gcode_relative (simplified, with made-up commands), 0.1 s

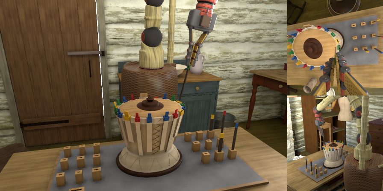R 552 -127 438, -7 -19 -98, 35 91 -20, 2. Base. Camera 1141 -642 551, -84 44 -32, 47 88 0

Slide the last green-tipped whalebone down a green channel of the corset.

G91 G1 X0.8 Y1.8 Z-1.3 A0.0 B0.0 C0.0 S0.2
